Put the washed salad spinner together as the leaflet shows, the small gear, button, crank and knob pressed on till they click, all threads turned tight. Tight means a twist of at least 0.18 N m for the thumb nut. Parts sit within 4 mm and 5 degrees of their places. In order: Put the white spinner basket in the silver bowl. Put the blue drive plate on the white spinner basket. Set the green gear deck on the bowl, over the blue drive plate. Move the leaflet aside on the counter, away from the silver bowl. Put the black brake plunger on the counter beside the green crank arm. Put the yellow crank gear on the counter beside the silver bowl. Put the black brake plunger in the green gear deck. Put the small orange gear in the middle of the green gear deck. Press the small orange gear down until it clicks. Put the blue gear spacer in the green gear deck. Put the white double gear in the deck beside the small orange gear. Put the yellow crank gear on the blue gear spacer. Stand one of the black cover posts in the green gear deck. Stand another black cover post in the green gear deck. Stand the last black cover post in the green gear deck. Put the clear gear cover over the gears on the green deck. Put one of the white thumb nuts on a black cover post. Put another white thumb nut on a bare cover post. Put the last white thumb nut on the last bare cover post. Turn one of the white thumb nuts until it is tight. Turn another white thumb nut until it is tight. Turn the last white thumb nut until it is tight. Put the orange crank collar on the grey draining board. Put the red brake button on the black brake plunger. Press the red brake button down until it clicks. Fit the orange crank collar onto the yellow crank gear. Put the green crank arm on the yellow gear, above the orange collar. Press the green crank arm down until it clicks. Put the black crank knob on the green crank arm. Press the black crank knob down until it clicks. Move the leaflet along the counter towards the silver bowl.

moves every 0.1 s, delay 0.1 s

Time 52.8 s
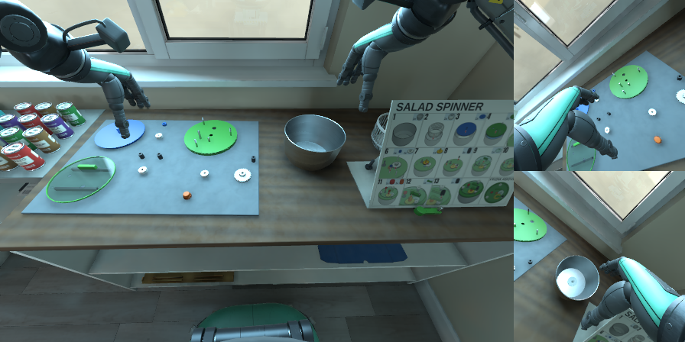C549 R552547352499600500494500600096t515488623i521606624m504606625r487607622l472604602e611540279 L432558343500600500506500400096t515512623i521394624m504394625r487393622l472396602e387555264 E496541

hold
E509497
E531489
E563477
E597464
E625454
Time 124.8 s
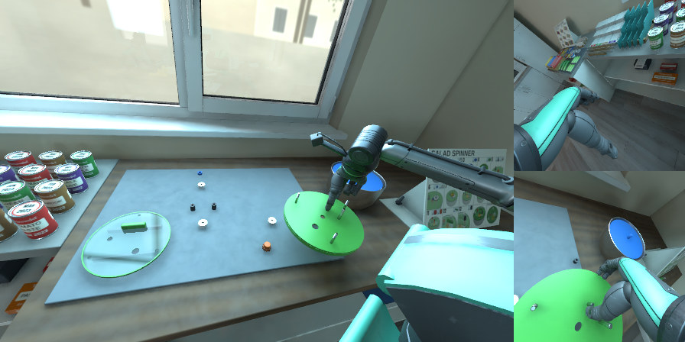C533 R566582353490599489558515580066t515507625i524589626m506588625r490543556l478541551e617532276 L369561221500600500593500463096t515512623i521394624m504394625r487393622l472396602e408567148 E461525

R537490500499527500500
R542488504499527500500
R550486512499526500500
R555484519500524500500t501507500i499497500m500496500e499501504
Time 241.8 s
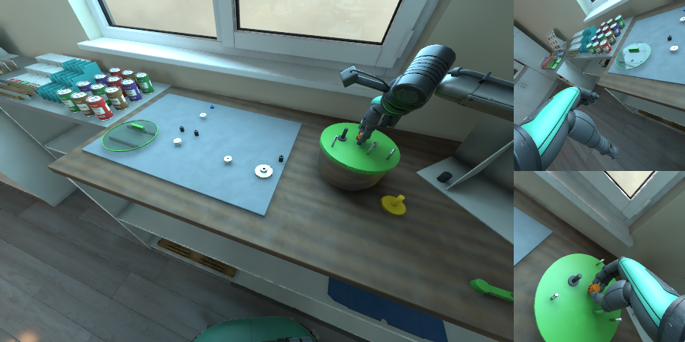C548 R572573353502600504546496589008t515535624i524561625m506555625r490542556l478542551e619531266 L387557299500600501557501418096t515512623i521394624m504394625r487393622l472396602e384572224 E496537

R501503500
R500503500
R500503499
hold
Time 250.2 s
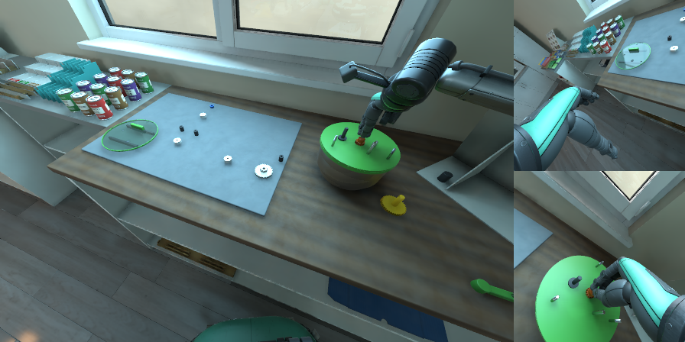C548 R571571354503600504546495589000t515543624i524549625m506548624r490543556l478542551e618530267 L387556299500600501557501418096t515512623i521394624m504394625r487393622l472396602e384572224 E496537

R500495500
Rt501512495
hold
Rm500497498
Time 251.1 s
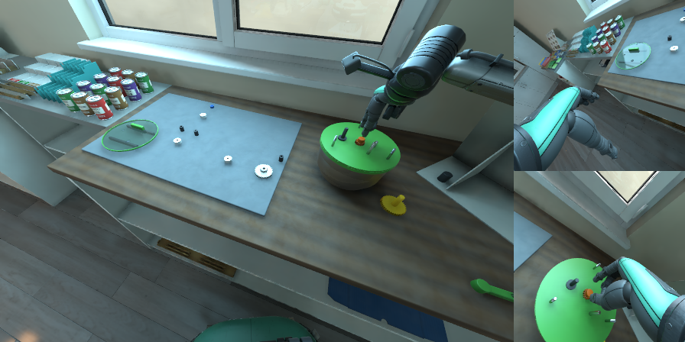C548 R571568354503600504546495589021t515523627i523580629m504538600r490542557l478542552e618529268 L387556299500600501557501418096t515512623i521394624m504394625r487393622l472396602e384572224 E496537

Rt501474496i495518495m501505486r500499504l501498504
Ri497508498m501502496
Rm501501497r500500502l500500502
Rm501501497r500500502
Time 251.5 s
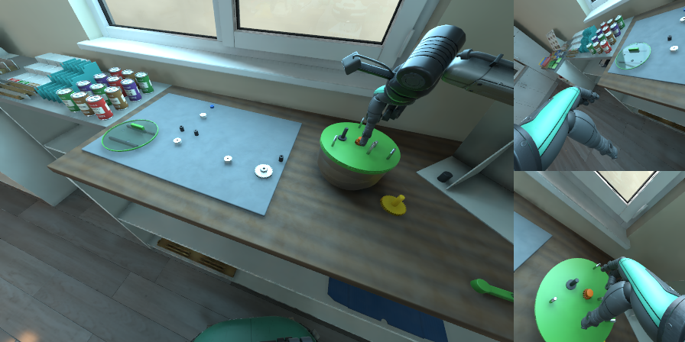C548 R571568354503600504546495589071t515488623i516606624m505543577r490541562l478540557e618529268 L387556299500600501557501418096t515512623i521394624m504394625r487393622l472396602e384572225 E496537

Ri499500500r500500502 B500501500
Rr500500502l501500501 B502505499
Rr500500502 B505513497
B509521495
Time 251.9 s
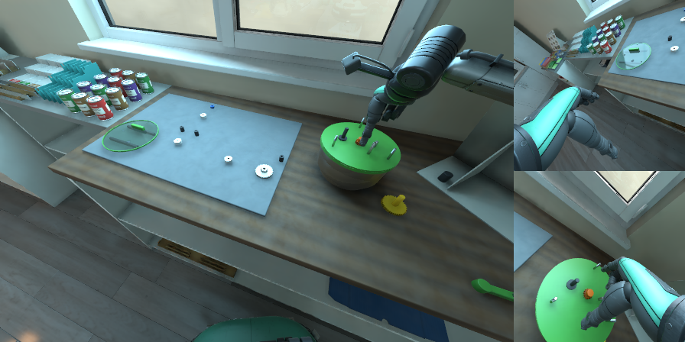C548 R571568354502600504546495589072t515488623i515605624m506543574r490541565l479540559e618529268 L387556299499600501557501418096t515512623i521394624m504394625r487393622l472396602e384572225 E496537

Ri500501500r500499501l500499501 B512529493
B515535491
B517542489
B520548488
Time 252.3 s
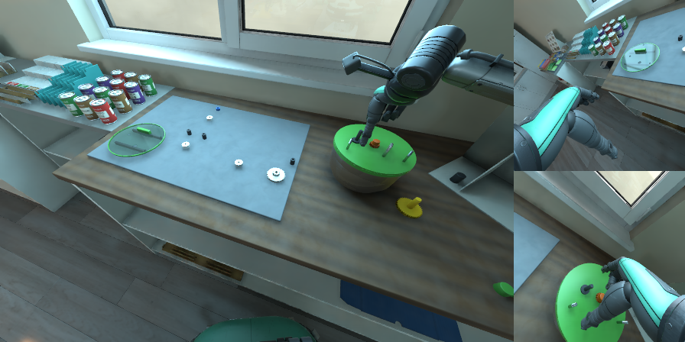C548 R571568354502600504546495589071t515488623i515604624m506543574r490540566l479539560e620529267 L387556299500600501557501418096t515512623i521394624m504394625r487393622l472396602e386572223 E496537

B523554487
B525559486
B526563485
B527565484
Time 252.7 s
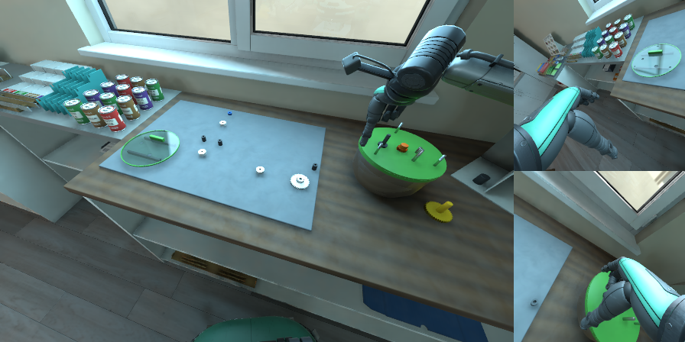C548 R571568354502600504546495589071t516488623i515604624m506543574r490540566l479539560e621529267 L387556299500600501557501418096t515512623i521394624m504394625r487393622l472396602e387572223 E496537

B529567483
B529569483
B529569483
B529568483
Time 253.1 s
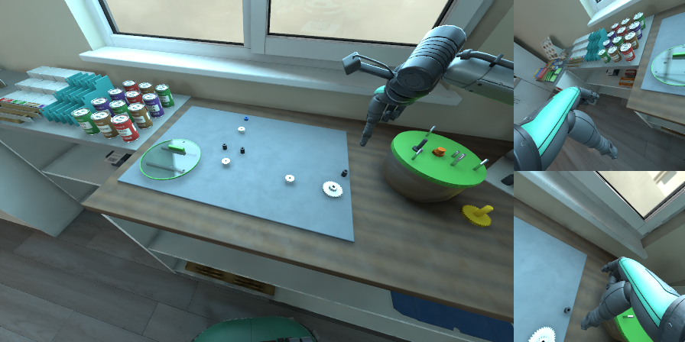C548 R571568354502600504546495589071t516488623i515604624m506543574r490540566l479539560e621529267 L387556299500600501557501418096t515512623i521394624m504394625r487393622l472396602e387572223 E496537

B529567483
B527565484
B525561485
B524556486
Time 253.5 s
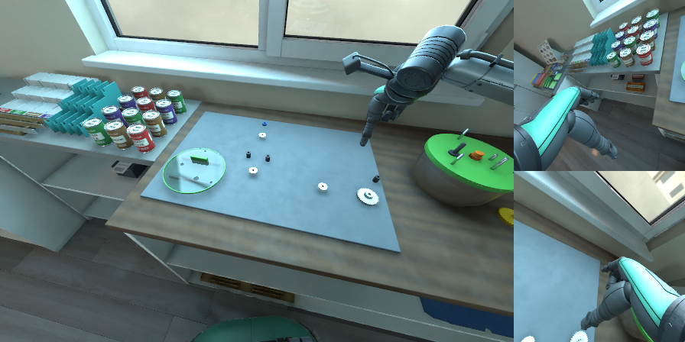C548 R571568354503600504546495589071t516488623i515604624m506543574r490540566l479539560e622529267 L387557299500600500557501418096t515512623i521394624m504394625r487393622l472396602e387572223 E496537

B522551487
B519546489
B516540490
B513533492
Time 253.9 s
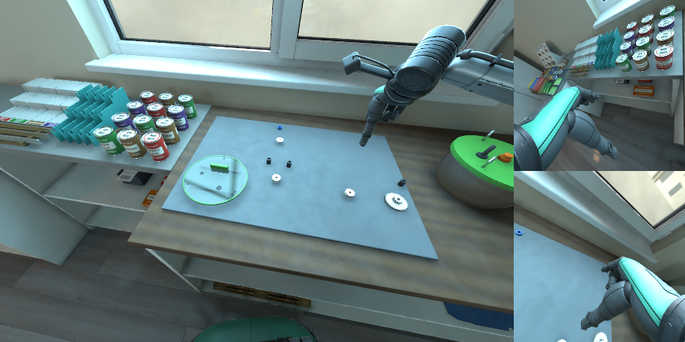C548 R571568354503600504546495589071t516488623i515604624m506543574r490540566l479539560e621529267 L387557298500600500557500418096t515512623i521394624m504394625r487393622l472396602e386572223 E496537

B510525494
B507517496
B504509498
hold
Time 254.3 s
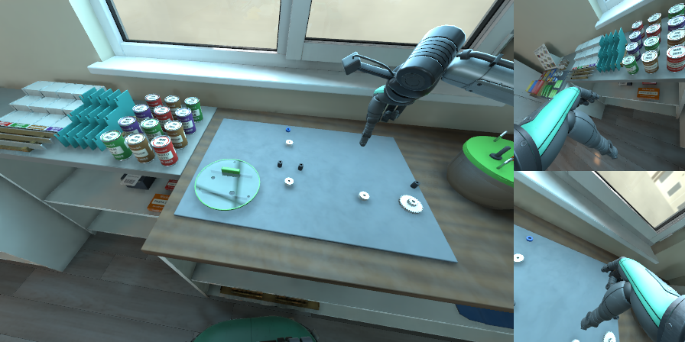C548 R571568354503600504546495589071t516488623i515604624m506543574r490540566l479539560e619529267 L387557299500600500557500418096t515512623i521394624m504394625r487393622l472396602e385572224 E496537

hold
hold
hold
hold
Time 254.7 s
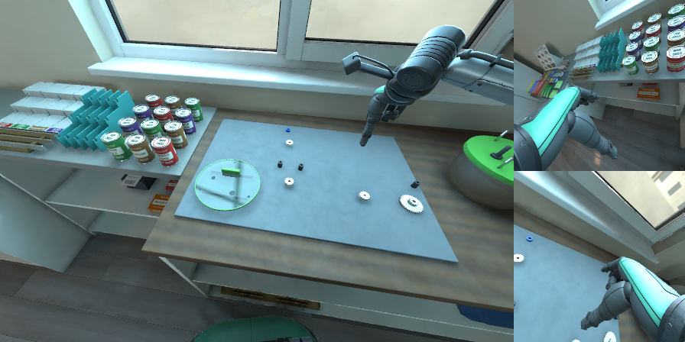C548 R571568354502600504546495589071t516488623i515604624m506543574r490540566l479539560e618529268 L387556299500600501557501418096t515512623i521394624m504394625r487393622l472396602e384572225 E496537

hold
hold
R496498505t500509501i500496501
R491497512500499500500t500515501i500490501
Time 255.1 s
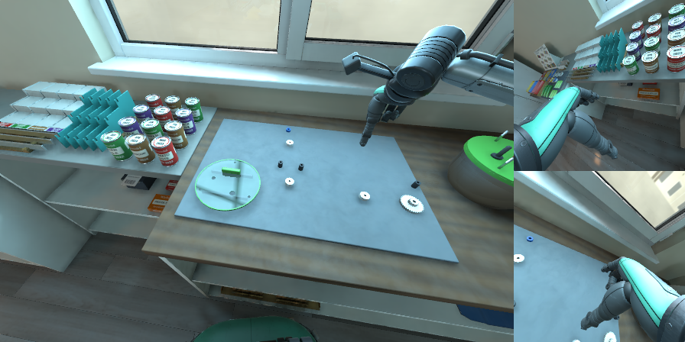C548 R571568354503600504546495589071t516488623i515604624m506543574r490540566l479539560e618529268 L387556299500600501557501418096t515512623i521394624m504394625r487393622l472396602e384572225 E496537

R485502521500497500500t500515499i500488501
R481509527500496500500t500512494i500491500
R476517533501494500500t500512487i500491491
R473521537501491500500t500511485i500490486
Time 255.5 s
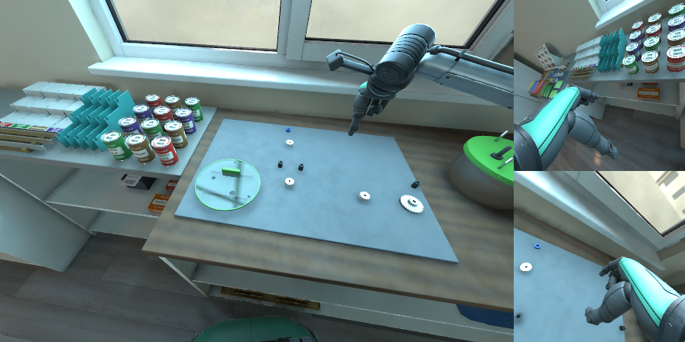C548 R564569363502600504542496591046t516506621i515591626m506543574r490540566l479539560e613529275 L387556299500600501557501418096t515512623i521394624m504394625r487393622l472396602e384572224 E496537

R471523539501489500500t501510488i501489483e474506527
R471524541502488500500t501512494i501490489e472506526
R471524541502488500500t501509497i501490495
R471525540502489500500i501491499
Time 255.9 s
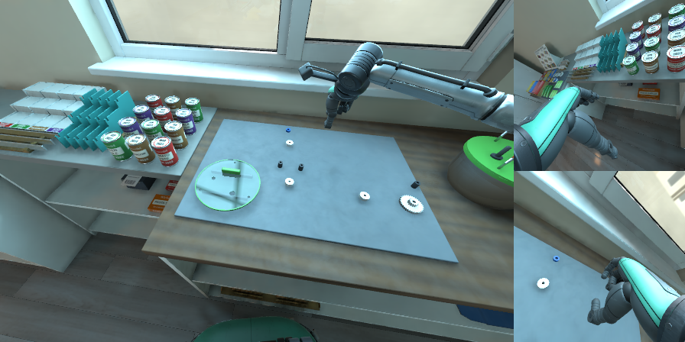C548 R552579380502600505527495596024t517520607i516576608m506543574r490540566l479539560e603532286 L387556299500600501557501418096t515512623i521394624m504394625r487393622l472396602e384572224 E496537

R471524539502489500500t500501500i501495500
R473523538502490500500t500499500
R477521533502493500500t500499500i500499500
R481519526502495500500t500502500
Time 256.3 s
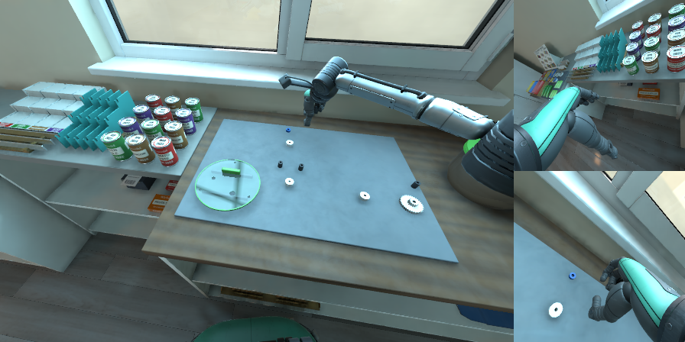C548 R541589396501600506513494599018t517523607i517569608m506543574r490540566l479539560e587537296 L387557299500600501557501418096t515512623i521394624m504394625r487393622l472396602e384572224 E496537

R487517518501497500500t500501499i500497499m500500499l500501499
R492514512t500501500i500499500m500501500l500501500
R496509506t500501500i500501500m500501500
Ri500501500m500500501
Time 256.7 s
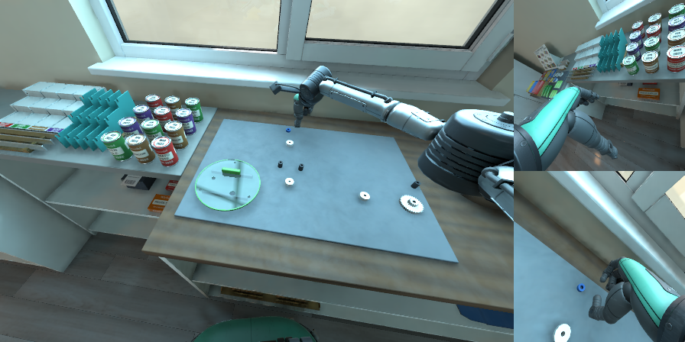C548 R535596402501600506509494599016t517525606i517567608m506544574r490540566l478539559e576541300 L387557299500600501557501418096t515512623i521394624m504394625r487393622l472396602e384572224 E496537

R501499500501500500500
hold
R500501500
R496506501
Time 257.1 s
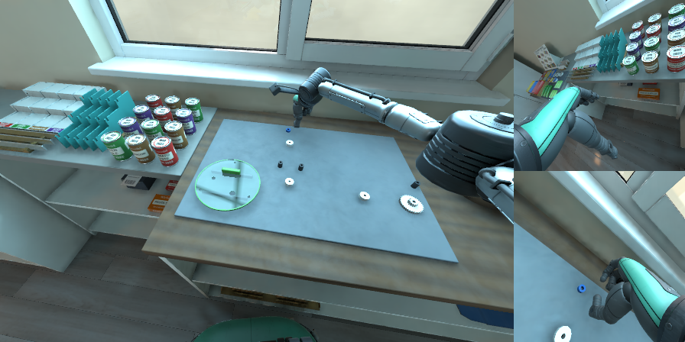C548 R535596403501600507509493599016t517526606i517568608m506544575r490540566l478540560e575541300 L387556299500600501557501418096t515512623i521394624m504394625r487393622l472396602e384572225 E496537

R493513502
R491519503
R491523503e484507503
R493522502
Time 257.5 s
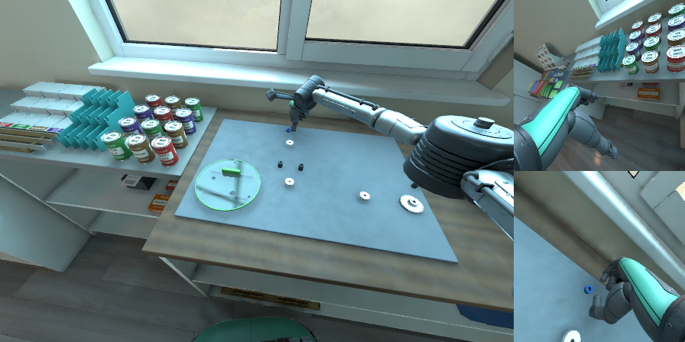C548 R533602404501600507509493599016t517525606i517568608m506544575r490540566l478540560e571543301 L387557299500600501557501418096t515512623i521394624m504394625r487393622l472396602e384572224 E496537

R497518501
R500513500
R500508500
hold
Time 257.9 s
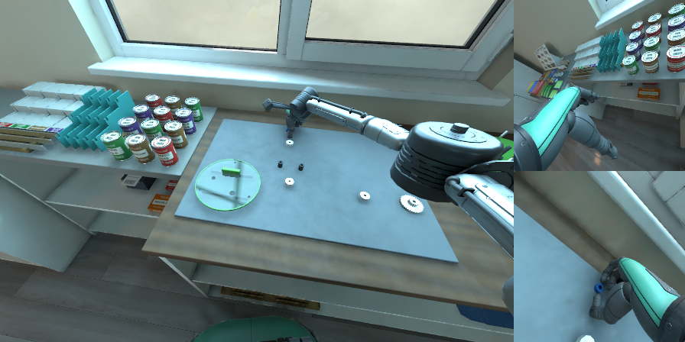C548 R531609404501600507509493599016t517526606i517568608m506544575r490540566l478540560e567546301 L387556299500600501557501418096t515512623i521394624m504394625r487393622l472396602e384572225 E496537

hold
Rt501499501
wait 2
R501502500
R500500500t501502501i500497500
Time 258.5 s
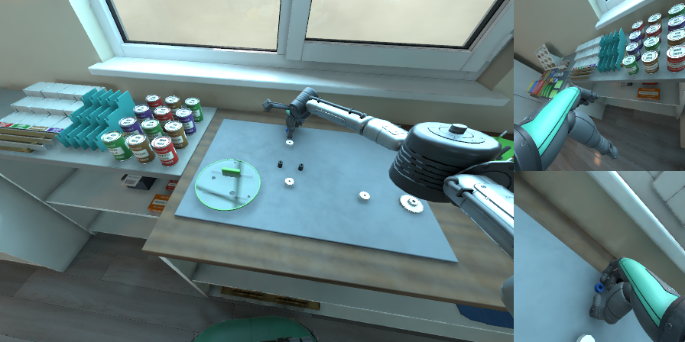C548 R531609404501600507509493599015t516526606i517568608m506544575r490540566l478540560e567546302 L387556299500600501557501418096t515512623i521394624m504394625r487393622l472396602e384572225 E496537

Rt501504501i500495500
hold
Rt501504500i501495500
Ri501495500
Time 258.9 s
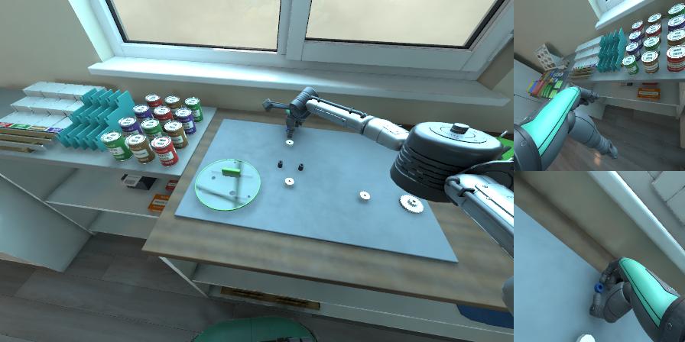C548 R531609404501600507509493599011t517528606i518564608m506543575r490540566l478540560e567546301 L387556299500600501557501418096t515512623i521394624m504394625r487393622l472396602e384572225 E496537

Rt501503500i501495500
Ri500495500
Rt500503500i500495500
Rt500500499i500499499m500500499
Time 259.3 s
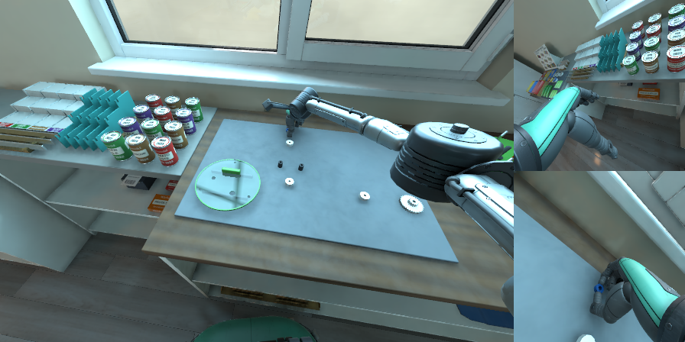C548 R531609404501600507509493599006t517530606i518559608m506543575r490540566l478540560e567546301 L387556299500600501557501418096t515512623i521394624m504394625r487393622l472396602e384572225 E496537

Rt500503498i500497497m500500497r500501498l501500498
R501500500i501497497r500500497
R501497500t501504499i501496498m500500497l501500497
R500493500t500503499m500500497r500500497
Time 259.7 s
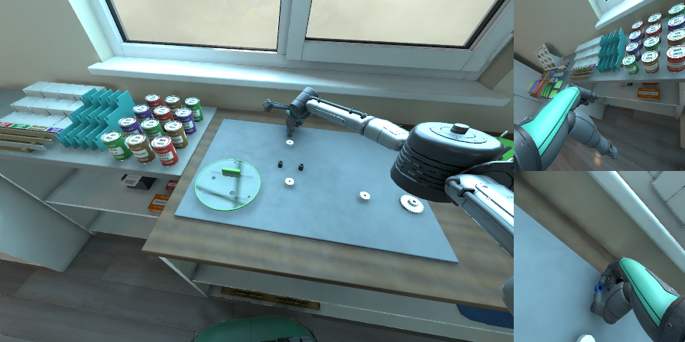C548 R531609404501600507509493599005t518532606i518559607m506544572r490540564l479540558e567546301 L387556299500600501557501418096t515512623i521394624m504394625r487393622l472396602e384572224 E496537

R499488500m500500497r500500497l500500498
R500485500m500500497l500500498
R501483500m500500497r500500497l500500498
R500484500
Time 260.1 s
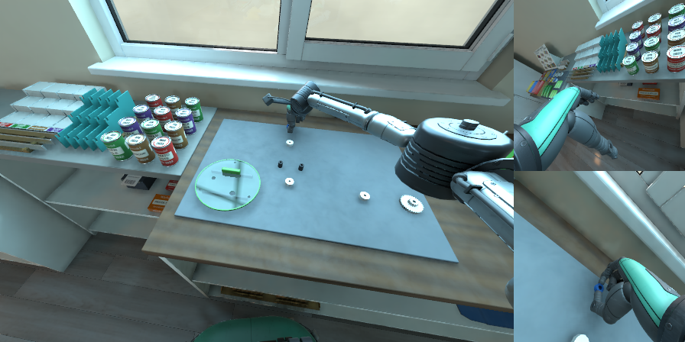C548 R531604404501600507509493599004t518532606i518560608m506544568r490540561l479540555e569544301 L387556299500600501557501418096t515512623i521394624m504394625r487393622l472396602e384572224 E496537

R500489500m500500497r500501498l500501498
hold
hold
Rm500501499r500501499l500501499
E498499
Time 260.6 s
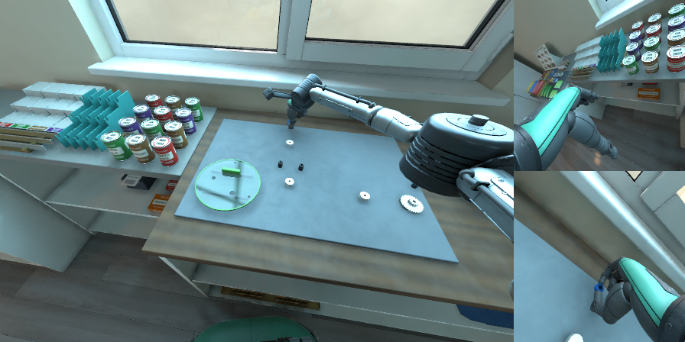C548 R531600404501600507509493599005t518532606i518560608m506544565r490541558l478541553e570543301 L387556299500600501557501418096t515512623i521394624m504394625r487393622l472396602e384572224 E496537

E483495
E455486
E420476
E388467
E367461
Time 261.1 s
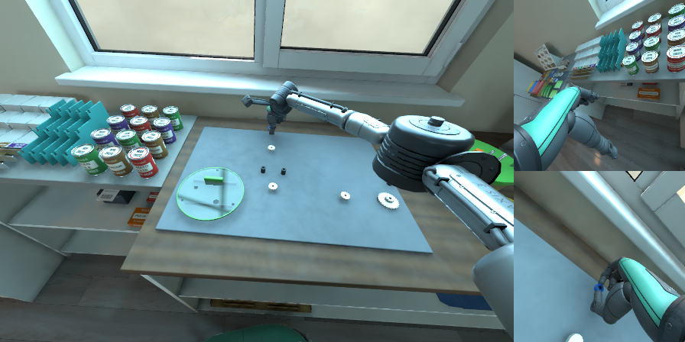C545 R507601406500600507496493600005t518532606i518560608m506545564r490541558l478541553e559544310 L378557282500600501568501426096t515512623i521394624m504394625r487393622l472396602e386572208 E488534

E360458
E368461
E391467
E426478
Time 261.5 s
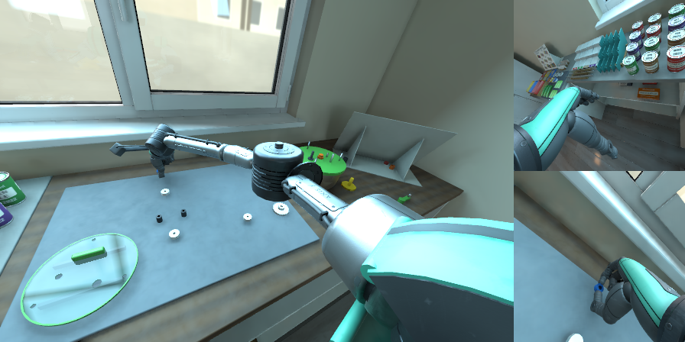C532 R414606382496600506444493583005t518532606i518560608m506545564r490541558l478541553e509548327 L370562209499600500596501472096t515512623i521394624m504394625r487393622l472396602e414577150 E456525

hold
hold
hold
hold
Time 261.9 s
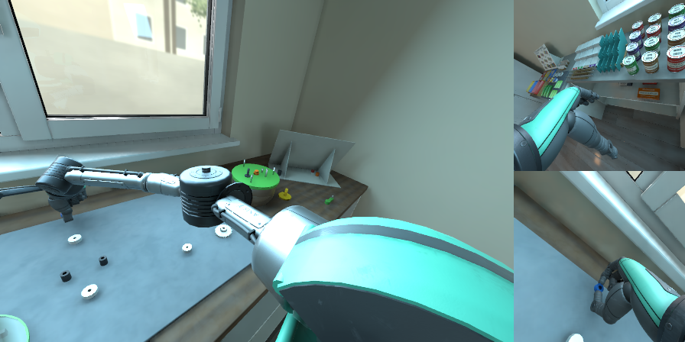C526 R379608355495600505425493566005t518532606i518560608m506545564r490541558l478541553e484550326 L379564176499600500600501497096t515512623i521394624m504394625r487393622l472396602e437579130 E441520

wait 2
R501498500
R506493502
R512488505500502500500
R521486511500505500500
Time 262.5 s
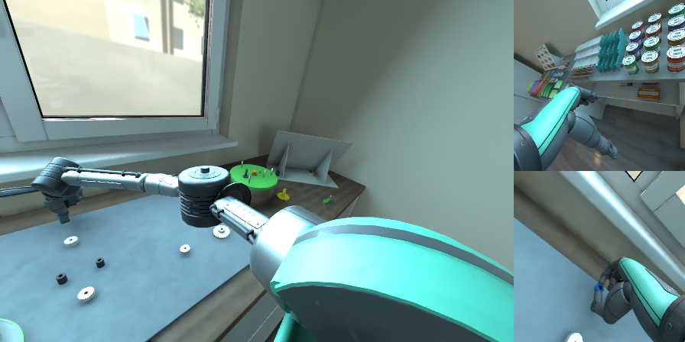C526 R379607355495600505425493566005t518532606i518560608m506545564r490541558l478541553e485550327 L379564176499600500600501498096t515512623i521394624m504394625r487393622l472396602e438579130 E441520

R530485515500508500500e526490521
R539485519500511500500e533489524
R545486521499514500500e536490523
R548487523499516500500e536492520
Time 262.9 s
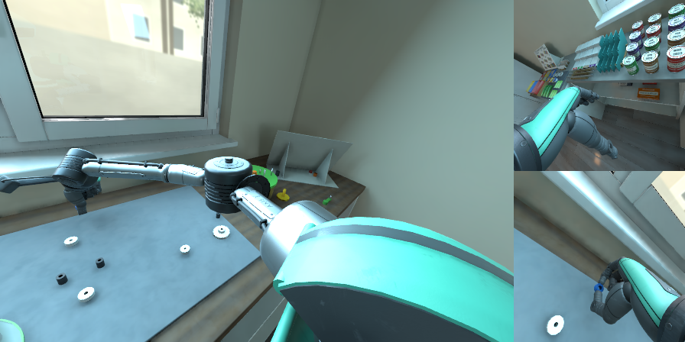C526 R390601361495600506432492573005t518532606i518560608m506545564r490541558l478541553e495546335 L379564176499600500600501498096t515512623i521394624m504394625r487393622l472396602e438579130 E441520

R548486524500518499500
R547487523500519499500
R545488522499519499500
R543489521499519499500
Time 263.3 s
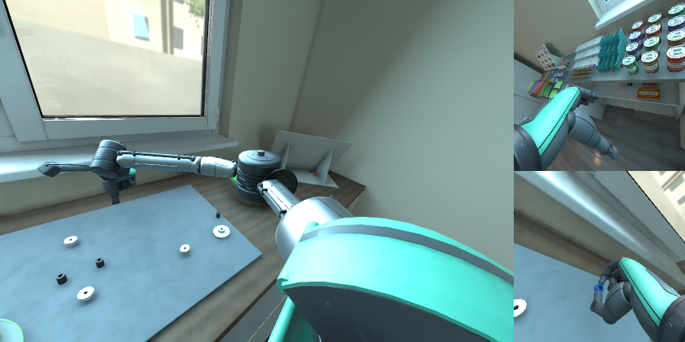C526 R410596370496600507452492587005t518532606i518560608m506545564r490541558l478541553e510543342 L379564176499600500600501498096t515512623i521394624m504394625r487393622l472396602e438579130 E441520

R541489520500519499500
R540489519500519499500
R539489519500519499500e519493503
R538490519500519499500e516493503
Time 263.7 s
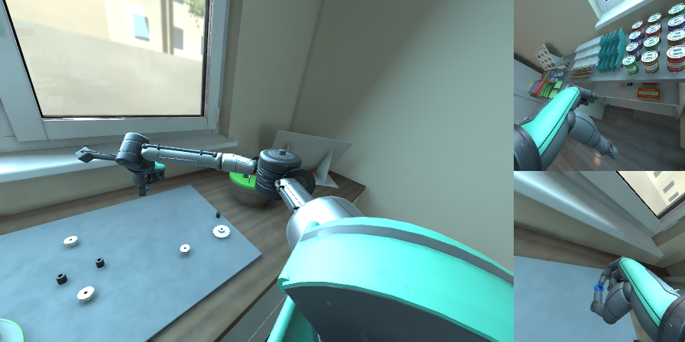C526 R427591379498600507477493597005t518532606i518560608m506545564r490541558l478541553e520542345 L379564176499600500600501498096t515512623i521394624m504394625r487393622l472396602e438579130 E441520

R537490518500519500500e516494502
R537491518500519500500
R536488518500519500500
R536491517499519499500
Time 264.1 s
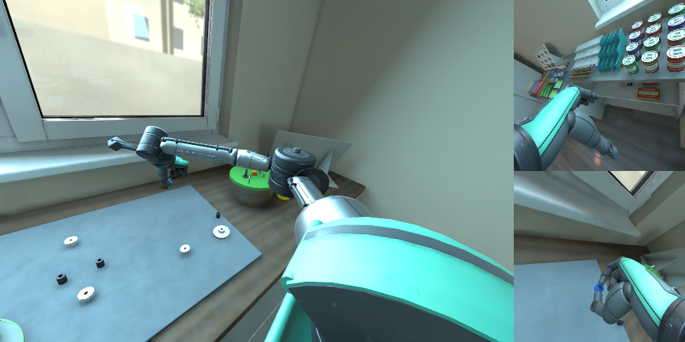C526 R442587386499600507504493600005t518532606i518560608m506545564r490541558l478541553e528540346 L379564176499600500600501498096t515512623i521394624m504394625r487393622l472396602e438579130 E441520

R536490518500519499500
R536490518500519499500
R536490518500519499500
R536490518500519500500
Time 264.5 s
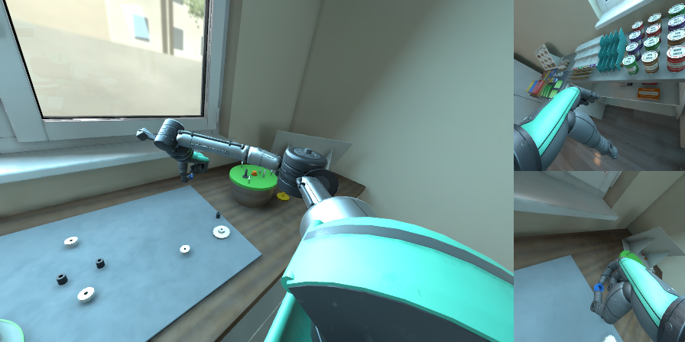C525 R457583394502600507531493595005t518532606i518560608m506545564r490541558l478541553e533539346 L379564176499600500600501498096t515512623i521394624m504394625r487393622l472396602e438579130 E441520

R536490518500519500500
R538490518500519500500
R538490518500519499500t499502499i501495498r499501499
R539489520500519499500e508494499
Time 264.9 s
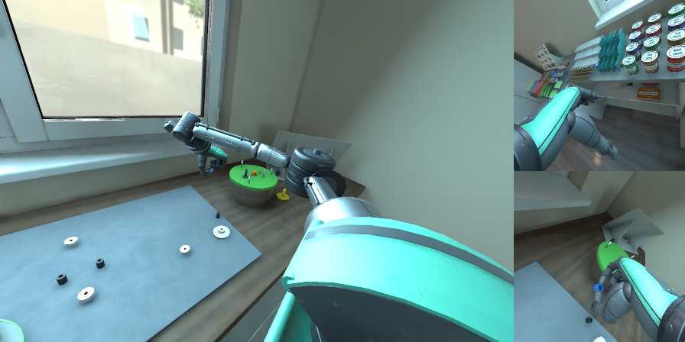C525 R473579401503600506555493583005t518532606i518560608m506545564r490541558l478541553e537539346 L379564176499600500600501498096t515512623i521394624m504394625r487393622l472396602e438579130 E441520

R540489520500518500500
R542488521500519500500
R544488522500519499500
R546488523500518499500
